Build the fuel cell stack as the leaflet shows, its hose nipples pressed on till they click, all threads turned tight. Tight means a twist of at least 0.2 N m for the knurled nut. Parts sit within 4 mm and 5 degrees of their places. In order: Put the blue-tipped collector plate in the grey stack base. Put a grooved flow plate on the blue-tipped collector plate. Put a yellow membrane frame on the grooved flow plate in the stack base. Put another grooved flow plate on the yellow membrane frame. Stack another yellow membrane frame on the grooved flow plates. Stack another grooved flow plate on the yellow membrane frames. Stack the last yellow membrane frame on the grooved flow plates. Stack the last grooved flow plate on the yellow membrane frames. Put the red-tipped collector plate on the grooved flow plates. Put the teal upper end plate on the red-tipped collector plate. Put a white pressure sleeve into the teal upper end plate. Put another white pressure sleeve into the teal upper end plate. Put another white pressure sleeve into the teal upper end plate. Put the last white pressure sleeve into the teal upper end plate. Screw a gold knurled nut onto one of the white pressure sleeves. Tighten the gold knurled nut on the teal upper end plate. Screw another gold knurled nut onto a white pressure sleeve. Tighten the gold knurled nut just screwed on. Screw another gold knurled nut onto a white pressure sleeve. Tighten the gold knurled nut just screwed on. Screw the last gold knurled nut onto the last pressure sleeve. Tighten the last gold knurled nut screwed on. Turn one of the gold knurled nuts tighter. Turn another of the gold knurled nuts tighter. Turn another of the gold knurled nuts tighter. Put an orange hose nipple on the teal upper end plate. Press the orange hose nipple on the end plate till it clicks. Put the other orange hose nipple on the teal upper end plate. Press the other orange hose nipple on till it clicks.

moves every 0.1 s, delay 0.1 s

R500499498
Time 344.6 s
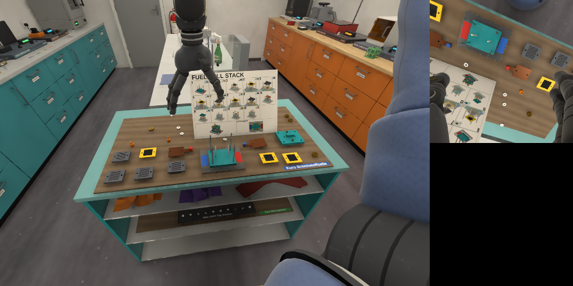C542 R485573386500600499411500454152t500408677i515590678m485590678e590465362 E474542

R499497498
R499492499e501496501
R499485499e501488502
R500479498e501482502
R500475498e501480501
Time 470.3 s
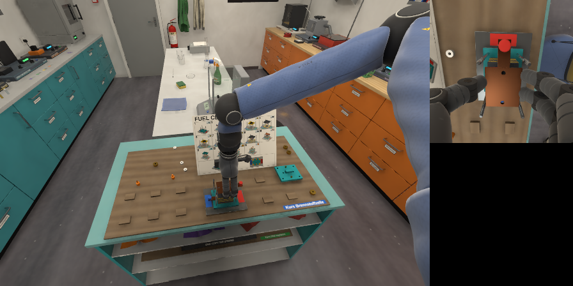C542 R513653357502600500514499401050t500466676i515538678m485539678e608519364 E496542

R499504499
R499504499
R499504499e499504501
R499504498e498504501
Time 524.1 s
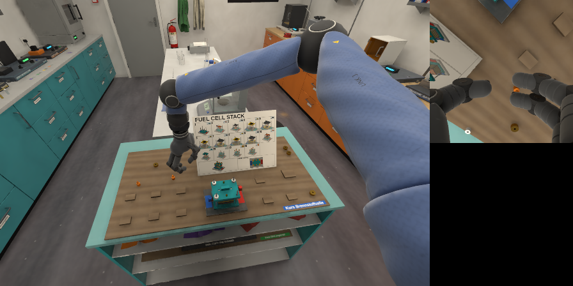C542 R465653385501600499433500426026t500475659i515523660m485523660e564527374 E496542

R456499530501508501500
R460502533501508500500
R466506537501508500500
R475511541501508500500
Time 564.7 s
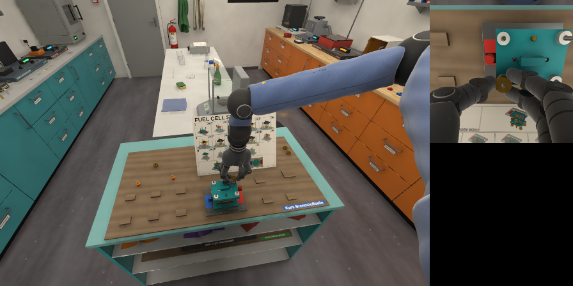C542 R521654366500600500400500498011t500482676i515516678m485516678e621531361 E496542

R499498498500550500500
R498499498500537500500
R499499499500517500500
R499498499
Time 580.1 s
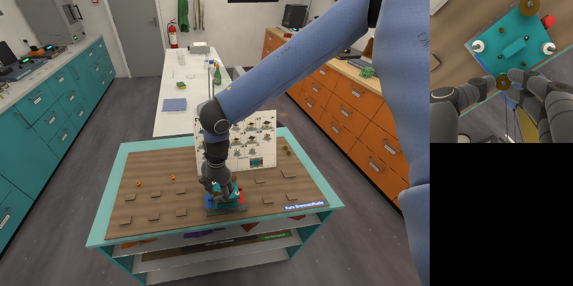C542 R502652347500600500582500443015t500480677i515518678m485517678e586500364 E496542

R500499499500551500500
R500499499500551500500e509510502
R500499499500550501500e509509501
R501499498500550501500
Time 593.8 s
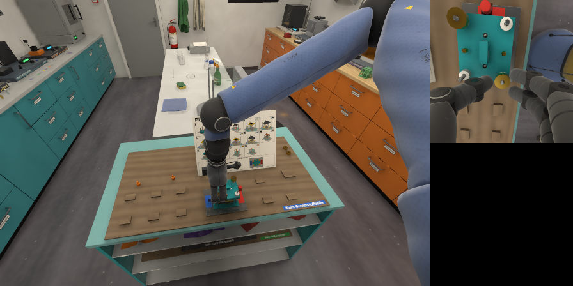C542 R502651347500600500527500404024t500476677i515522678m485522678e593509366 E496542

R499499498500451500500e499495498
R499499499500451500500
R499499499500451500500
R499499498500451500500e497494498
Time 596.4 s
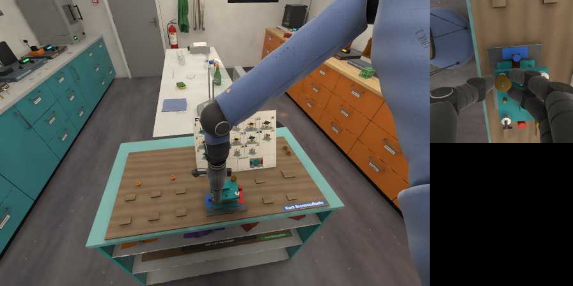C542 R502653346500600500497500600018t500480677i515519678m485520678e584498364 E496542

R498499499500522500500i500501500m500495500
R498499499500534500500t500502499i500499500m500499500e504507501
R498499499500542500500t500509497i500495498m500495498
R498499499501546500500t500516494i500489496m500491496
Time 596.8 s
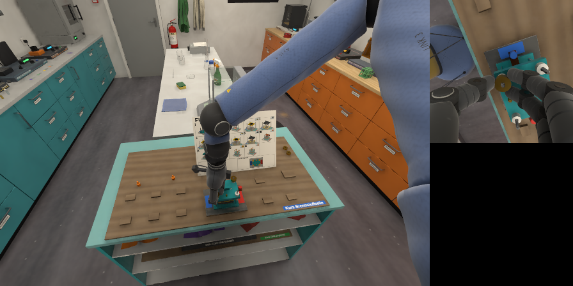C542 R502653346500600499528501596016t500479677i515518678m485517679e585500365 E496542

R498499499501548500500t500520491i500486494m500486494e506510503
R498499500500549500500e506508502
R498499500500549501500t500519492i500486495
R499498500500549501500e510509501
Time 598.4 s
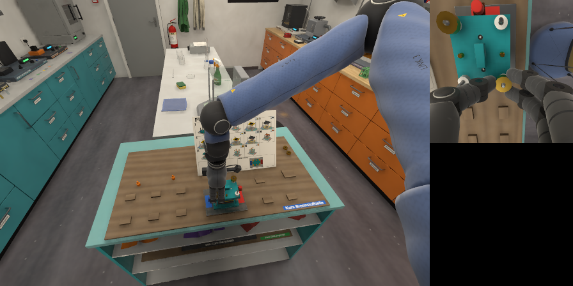C542 R502653347500600500498500400012t500482677i515516678m485516678e593513367 E496542

R500499498500548500500
R500499498500548500500e506506500
R500499498500549501500
R500499498500549501500
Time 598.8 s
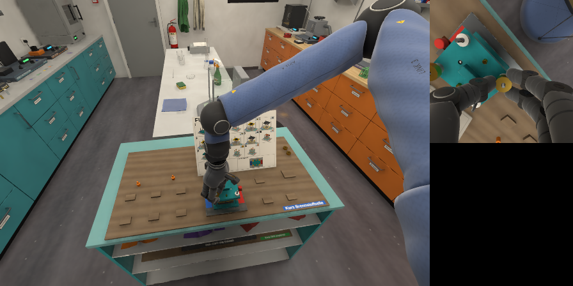C542 R503654347500600500434500425012t500482677i515516678m485516678e594516368 E496542

R499499498500549500500e505508501
R499499498500548500500
R499499498500548500500e504506500
R499498498500549500500
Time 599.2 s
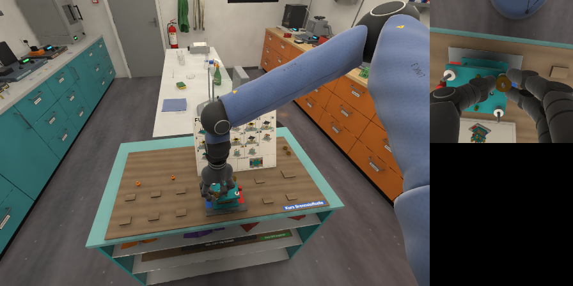C542 R503654347500600500401500486012t500482677i515516678m485516678e596520368 E496542

R498499498500549500500
R498499498500549500500e505509501
R498498498501549500500
R498499499501541500500e502504500
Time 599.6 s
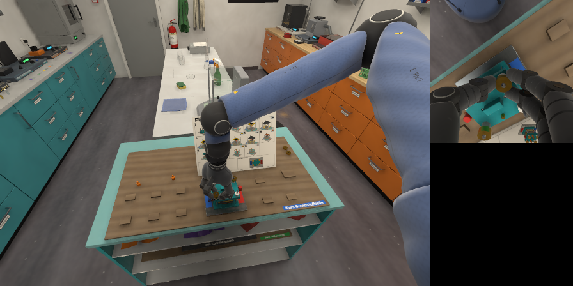C542 R503654346500600499416500554012t500482677i515516678m485516678e597523368 E496542

R499499499500523500500
hold
hold
Rt500516494i500488496m500488496
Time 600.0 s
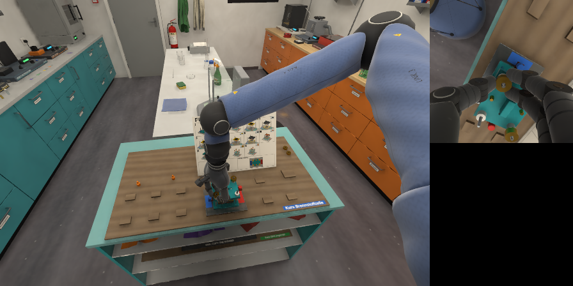C542 R503654346500600500442500582012t500482677i515516678m485516678e597523369 E496542

Rt500507497i500495498m500495498
R499498499t500499500i500501500m500501500
Rt500498500i500502500m500502500
Rt500497500i500503500m500503500
R499499499t500497500i500504500m500504500
Rt500497500
R499499499
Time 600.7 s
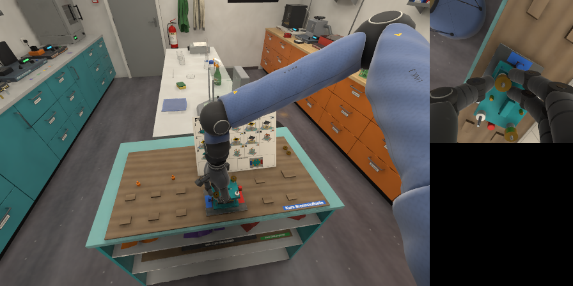C542 R503653346500600500442500582020t500478677i515520678m485520678e597523369 E496542

hold
Ri500501500m500501500
hold
R499497499500495500500
R499496499500487500500
R499495499500474500500
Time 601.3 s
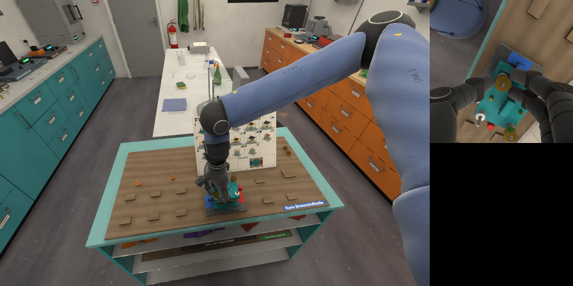C542 R503653346500600500440500580024t500476677i515522678m485522678e597523368 E496542

R499494499500461500500e503493498
R499494500501453500500e501490497
R499496500501451499500e500490498
R499498499500451499500e501496499
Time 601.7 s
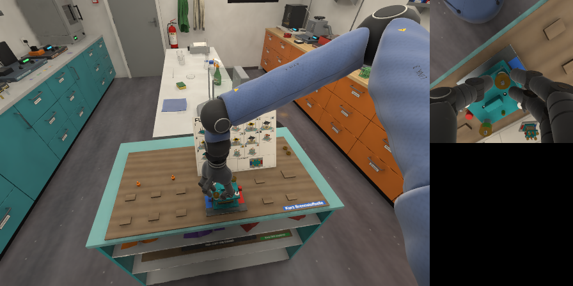C542 R502652346500600500409500540024t500476677i515522678m485522678e597520368 E496542

R499497500500451499500
R499499500500451499500e501494499
R499499499500451500500
R499498499500451500500e500493497
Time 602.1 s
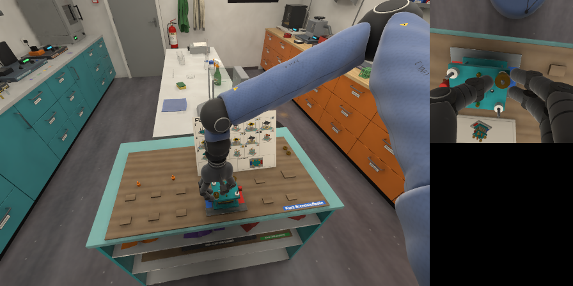C542 R503651347500600500405500470024t500476677i515522678m485522678e596517368 E496542

R499498500500451499500
R498499500501452499500
R498499499500452500500e499496499
R498499499500451500500
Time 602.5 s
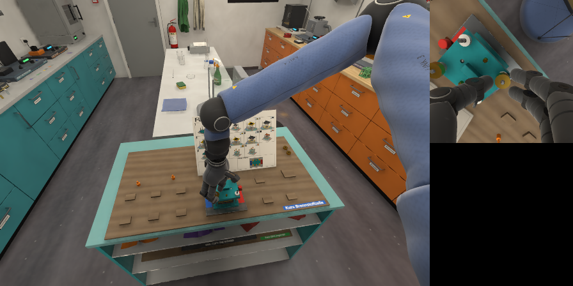C542 R502651347500600500447500415024t500476677i515522678m485522678e595514367 E496542

R498499499500451500500e498493498
R498500498500451499500
R499499498501451499500
R499498499501451500500e500494498
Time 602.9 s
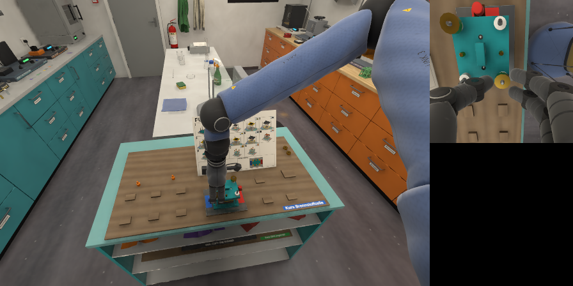C542 R502651347500600500516500401024t500476677i515522678m485522678e593511367 E496542

R499499499500451500500
R498499499500451499500
R499499498500452499500e497495499
R499498498500452500500
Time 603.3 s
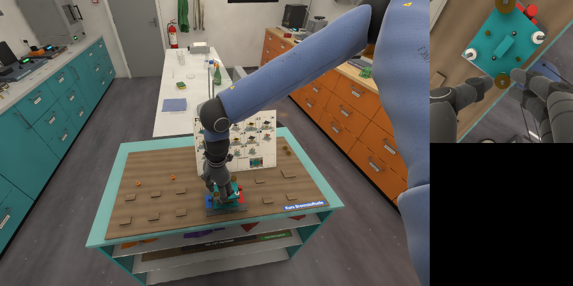C542 R502651347500600500577500437024t500476677i515522678m485522678e591508366 E496542

R499499498500451500500e499493498
R499499498500451500500
R499499498500451499500
R499501498500454499500e496495499
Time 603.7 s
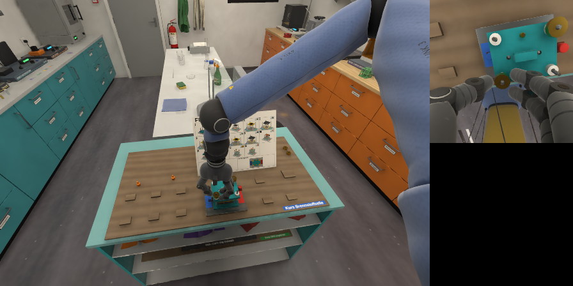C542 R502651346500600500600500502024t500476677i515522678m485522678e589505366 E496542

R499502499500458500500
R499503499500469500500
R500505499501481500500
R500504499501491500500
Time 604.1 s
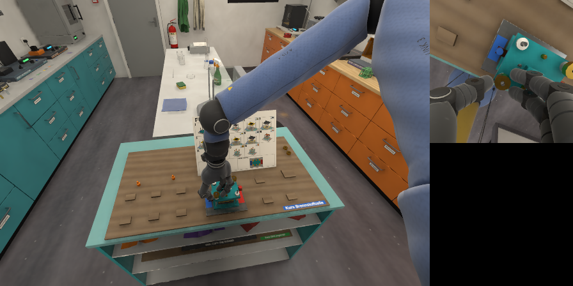C542 R502652346500600499581500558024t500476677i515522678m485522678e588503365 E496542

R499501499500497500500
hold
hold
R499499498500501500500t500503500i500497500m500497500
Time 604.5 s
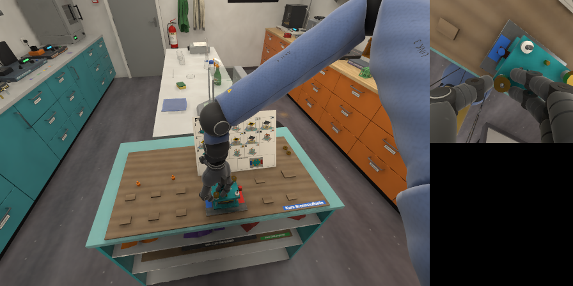C542 R502653346500600500576500564024t500476677i515522678m485522678e587504366 E496542

R499499497500503500500t500506500i500495500m500495500
R499499497500506500500i500495500m500495500
R499499499500511500500t500506500i500495500m500495500
R499499500500523500500t500500499i500499500m500495500e503502500
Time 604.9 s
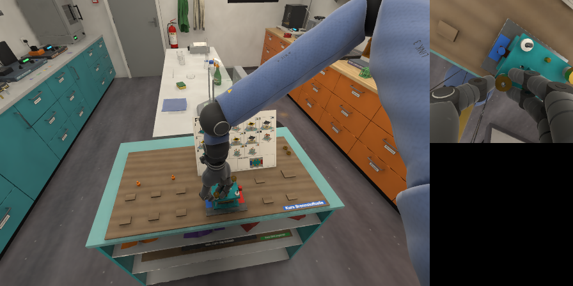C542 R502653346500600500580500559016t500480677i515519678m485518678e587504366 E496542

R499499500500534500500t500505498i500497499m500497499
R499499499500542500500t500512495i500492497m500493497
R499499499500547500500t500518493i500489496m500489495e507510502
R499499500500549500500t500516494i500490496m500490496
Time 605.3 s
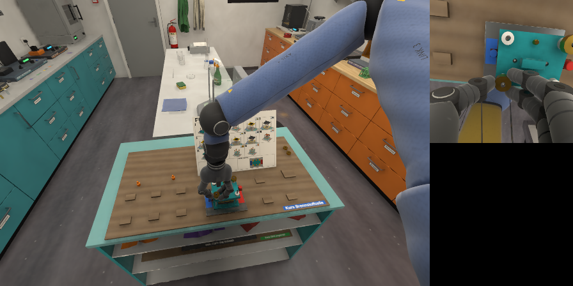C542 R502654346500600500599500512014t500481677i515517678m485516678e589506366 E496542

R499499500500549500500t500517493i500489496m500489496e507508501
R500499500500549500500t500519492i500487495m500488495
R500499499500549500500m500487495e507508501
R500499499500550500500t500520491
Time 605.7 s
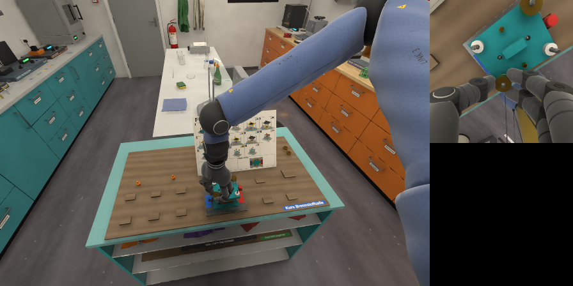C542 R502654347500600499583500444012t500482677i515517678m485516678e590509367 E496542

R500499499501550500500
R501499499501549500500e508509501
R501498499500549501500
R501499498500549501500e508506499
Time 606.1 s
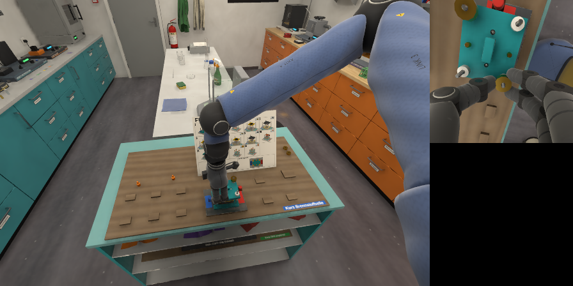C542 R502654347500600500525500403012t500482677i515517678m485516678e592513367 E496542

R501499498500549500500
R500498498500549500500
R500499498499550500500e507510501
R500499497500550500500
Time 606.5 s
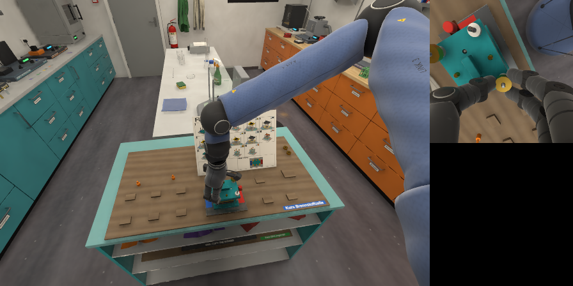C542 R502654347500600500455500411012t500482677i515517678m485516678e594516367 E496542

R500498497500549500500e506509501
R500499497500549500500e506507500
R500499497500549501500
R499498497500550500500e505507500
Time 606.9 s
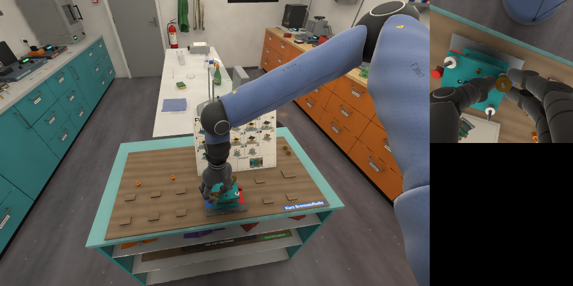C542 R503654347500600500407500463012t500482676i515517678m485516678e596519368 E496542

R499499497500550500500
R499499497500549500500e505508501
R499498497500549501500t500517493i500488496m500488495
R498499497500546500500t500519492i500487495m500486494e505507501
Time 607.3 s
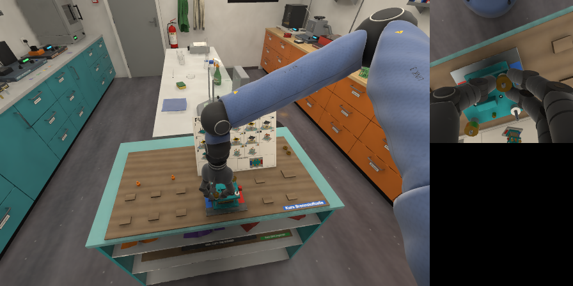C542 R503654346500600500406500533012t500482676i515517678m485516678e597522368 E496542

R498498498500529500500
R498498498500511500500
hold
hold
